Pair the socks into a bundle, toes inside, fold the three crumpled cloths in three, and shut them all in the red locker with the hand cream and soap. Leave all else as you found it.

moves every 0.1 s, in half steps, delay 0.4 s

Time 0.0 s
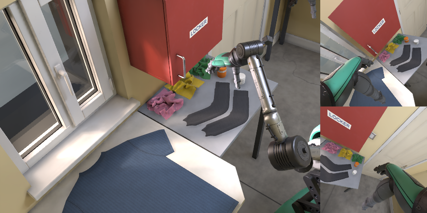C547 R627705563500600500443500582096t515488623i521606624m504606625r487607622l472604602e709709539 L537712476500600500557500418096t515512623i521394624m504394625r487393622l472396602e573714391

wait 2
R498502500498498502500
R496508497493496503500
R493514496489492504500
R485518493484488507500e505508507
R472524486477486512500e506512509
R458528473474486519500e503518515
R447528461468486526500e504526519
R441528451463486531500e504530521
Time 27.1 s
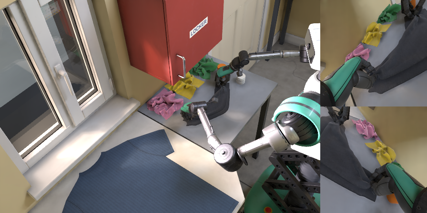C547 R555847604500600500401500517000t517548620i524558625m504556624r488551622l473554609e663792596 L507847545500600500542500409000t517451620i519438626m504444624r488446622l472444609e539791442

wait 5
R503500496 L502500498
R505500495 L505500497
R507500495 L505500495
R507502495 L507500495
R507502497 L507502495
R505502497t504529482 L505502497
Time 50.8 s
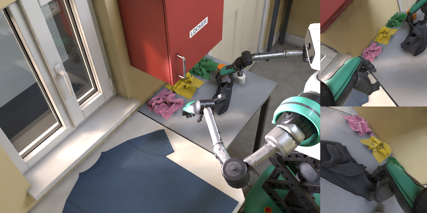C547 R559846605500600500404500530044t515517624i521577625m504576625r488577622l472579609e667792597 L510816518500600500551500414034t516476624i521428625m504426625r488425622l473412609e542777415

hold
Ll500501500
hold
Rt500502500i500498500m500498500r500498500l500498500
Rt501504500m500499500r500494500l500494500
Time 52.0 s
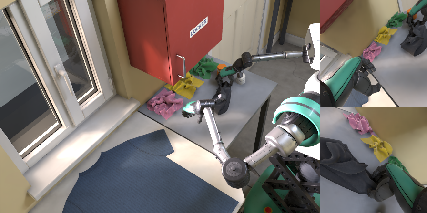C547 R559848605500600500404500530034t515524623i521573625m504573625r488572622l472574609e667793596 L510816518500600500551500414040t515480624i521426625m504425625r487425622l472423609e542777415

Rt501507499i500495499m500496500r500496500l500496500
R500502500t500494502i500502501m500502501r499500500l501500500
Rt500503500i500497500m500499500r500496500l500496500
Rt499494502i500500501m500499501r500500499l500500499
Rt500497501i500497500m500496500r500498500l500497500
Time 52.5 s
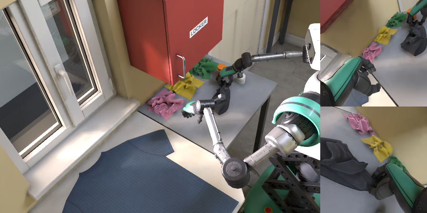C547 R559848605500600500404500530021t515533623i521567625m504570625r488569622l472571609e667793596 L510816518500600500551500414040t515480624i521426625m504425625r487425622l472423609e542777415

Rm500496500r500499500l500499500
Rt500502500m500499500r500496500l500496500
Rt501509497i500494498m500498499r500496500l500496500
Rt502517495i500490497m500497498
Rr500498500
Rt502519492i499489496m500495498l500499500
Rt503523489i499486495m500493499r500498500l500498500
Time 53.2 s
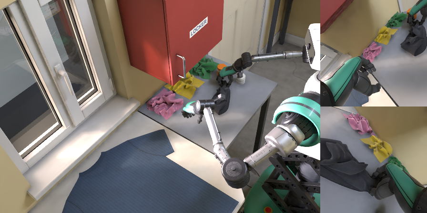C547 R559848605500600500404500530018t515532623i521564625m504566625r487565622l472566609e667793596 L510816518500600500551500414040t515480624i521426625m504425625r487425622l472423609e542777415

Rt504528484i499482493m501492498
Rt504528484i499480492m501492498r500498500l500498500
Rt504528483i499478491m501492497r500498500l500498500
Rr500498500l500498500
Rt506527484i502476491m500491497r500497500l500498500
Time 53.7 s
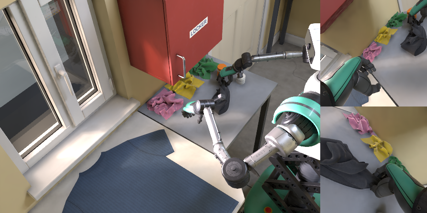C547 R559848604500600500404500530003t516543621i520560624m504561623r487561622l472563609e667793596 L510816518500600500551500414040t515480624i521426625m504425625r487425622l472423609e542777415

Rt506528483
Ri503476490l500498500
Rt505529482i500475489m501490496r500498500l500498500
Rl500498500
hold
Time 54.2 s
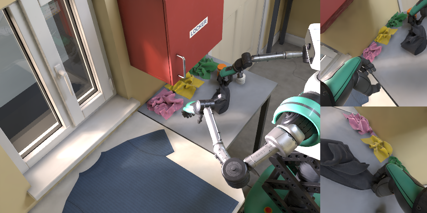C547 R559848604500600500404500530000t514546620i517561625m504560624r487558622l472559609e667793596 L510816518500600500551500414040t515480624i521426625m504425625r487425622l472423609e542777415

Ri500474489r500499500l501499500
Rm500489495r500499500
R500500498t506529482
R500492498r500499500l500499500
R499482496502502498500
R497470493504502499500t506530482i500473488r500499500
R494462491504502499500m501489495l500499500
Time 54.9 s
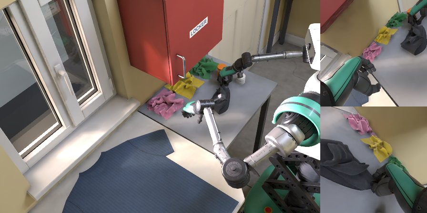C547 R559848604500600500404500530000t515547620i519560626m504559624r487554622l473556609e667793596 L510816518500600500551500414040t515480624i521426625m504425625r487425622l472423609e542777415

R494462489505502497500
R493462486507502497500t505530481m501489495r500499500l500499500
R493464486509502498500i497473488m500488495l500499500
R489466482509504498500r500499500
R486464477511504496500
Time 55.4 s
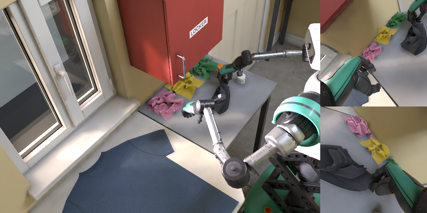C547 R558842603501600503405500531000t515548620i522560626m504558625r487553622l473555609e666791597 L510816518500600500551500414040t515480624i521426625m504425625r487425622l472423609e542777415

R485464473511504496500t506531481r500499500l500499500
R483466472513504495500
R482470470513506495500
R480474467513506495500t506530480i497473487m502489495
R479480463513506495500e451490488
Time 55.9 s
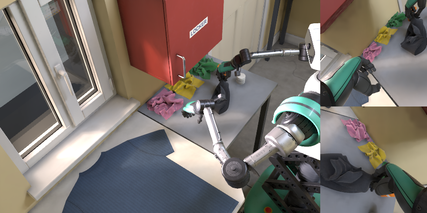C547 R555832598504599511406500534000t515548620i522559626m503557625r487552622l472554609e662790597 L510816518500600500551500414040t515480624i521426625m504425625r487425622l472423609e542777415

R474482458516506493500
R471486453518508491500t506530480
R468488447518508491500m500488494
R468488449518508493500
R474492458515508495500
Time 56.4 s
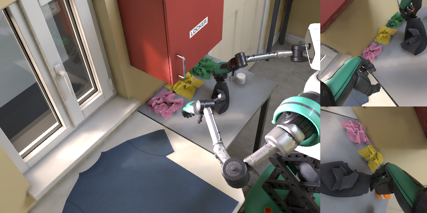C547 R550825590510597523408500539000t515549621i522559626m504558625r487551622l472553609e651788595 L510816518500600500551500414040t515480624i521426625m504425625r487425622l472423609e542777415

R482496470511506496500
R491498484
hold
hold
hold
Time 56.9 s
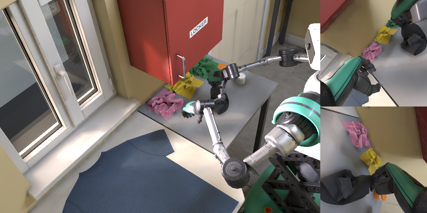C547 R542822579519591536411500546000t514549621i521559626m503558625r487551622l472553609e634787587 L510816518500600500551500414040t515480624i521426625m504425625r487425622l472423609e542777415

hold
hold
hold
hold
hold
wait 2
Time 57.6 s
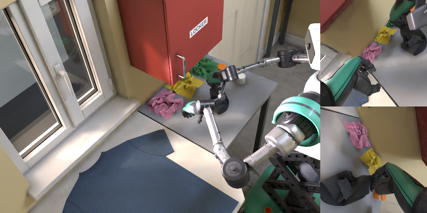C547 R542822577519591537411500546000t514549621i521559626m503558625r487551622l472553609e631786585 L510816518500600500551500414040t515480624i521426625m504425625r487425622l472423609e542777415

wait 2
R498504491505502497500 L498490491
R492508480507504495500 L493482484
R488510469509504496500 L489474475
R487514465511506494500 L488466469
R487516465514508493500 L486460467
R485518464513508495500 L484460466
R486518467511506494500 L484462466
R488520471511506494500e468492459 L488466471
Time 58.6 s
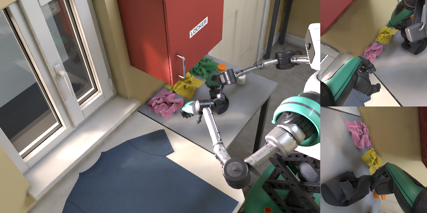C547 R540823574522589541412500548000t514549621i521559626m503558625r487551622l472553609e627787581 L509813515500600500551500414040t515480624i521426625m504425625r487425622l472423609e542774412

R487522473511506494500e467484461 L490472478
R487522473509506494500e468482459 L491478482
R489522475507506493500
R490522480507506495500
R491522484507504497500
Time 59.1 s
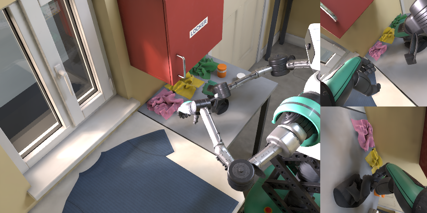C547 R537828565531582549416500554000t514549621i521559626m503558625r487551622l472553609e618786570 L505803507500600500551501414040t515480624i521426625m504425625r487425622l472423609e544766406

R493524486504504499500
R493524486502504498500
R495522487502502498500
R496518491502502498500 L500498498
R497514495
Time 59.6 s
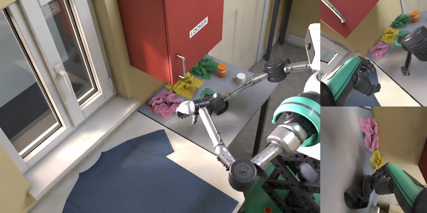C547 R534834560538576553419500559000t514549621i521559626m503558625r487551622l472553609e611784558 L503800504500600500551500414040t515480624i521426625m504425625r487425622l472423609e545764405

hold
hold
hold
hold
hold
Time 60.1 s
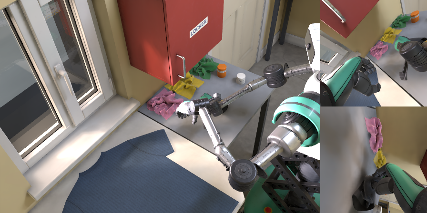C547 R532840557541574553421500561000t514549621i521559626m503558625r487551622l472553609e609785550 L503800504500600500551500414040t515480624i521426625m504425625r487425622l472423609e545764405

R503502496
R506506493500498500500
R506508489500494500500
R506508489500494500500
R507510487500494500500
R507510487500494500500
